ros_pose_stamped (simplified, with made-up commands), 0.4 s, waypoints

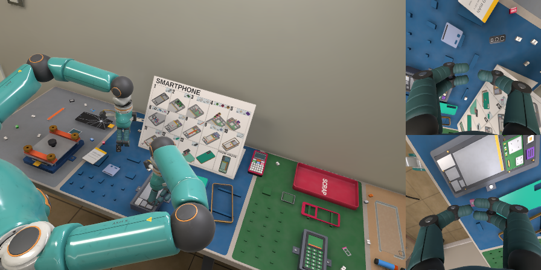R 464 -186 64, 1 1 -100, 100 7 1, 1, tips 0 -10 129, 12 9 131, -12 7 129. L 517 87 108, -1 2 -100, 72 70 1, 14, tips 0 16 129, 12 -15 131, -12 -15 130. Base. Camera 58 -652 881, 59 48 -65, 69 -72 9
right_pose: {position: {x: 0.4636, y: -0.1862, z: 0.0638}, orientation: {x: 0.681, y: 0.733, z: 0.007, w: 0.003}}
right_gripper: {position: 0.0008}
right_thumb: {thumb_x: 0.0000, thumb_y: -0.0101, thumb_z: 0.1295}
right_index: {index_x: 0.0115, index_y: 0.0089, index_z: 0.1313}
right_middle: {middle_x: -0.0115, middle_y: 0.0067, middle_z: 0.1292}
left_pose: {position: {x: 0.5173, y: 0.0874, z: 0.1084}, orientation: {x: -0.389, y: -0.921, z: -0.008, w: 0.008}}
left_gripper: {position: 0.0136}
left_thumb: {thumb_x: 0.0000, thumb_y: 0.0159, thumb_z: 0.1294}
left_index: {index_x: 0.0115, index_y: -0.0148, index_z: 0.1309}
left_middle: {middle_x: -0.0115, middle_y: -0.0150, middle_z: 0.1304}
base: {forward: 0.0000, left: 0.0000, turn_left: 0.000}

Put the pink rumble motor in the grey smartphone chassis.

right_pose: {position: {x: 0.4479, y: -0.1597, z: 0.0383}, orientation: {x: 0.627, y: 0.779, z: 0.009, w: -0.002}}
right_gripper: {position: 0.0000}
right_thumb: {thumb_x: 0.0000, thumb_y: -0.0076, thumb_z: 0.1273}
right_index: {index_x: 0.0115, index_y: 0.0040, index_z: 0.1284}
right_middle: {middle_x: -0.0115, middle_y: 0.0058, middle_z: 0.1287}
left_pose: {position: {x: 0.5174, y: 0.0873, z: 0.1085}, orientation: {x: -0.389, y: -0.921, z: -0.008, w: 0.008}}
left_gripper: {position: 0.0137}
left_thumb: {thumb_x: 0.0000, thumb_y: 0.0158, thumb_z: 0.1294}
left_index: {index_x: 0.0115, index_y: -0.0146, index_z: 0.1310}
left_middle: {middle_x: -0.0115, middle_y: -0.0148, middle_z: 0.1304}
base: {forward: 0.0001, left: -0.0001, turn_left: 0.000}
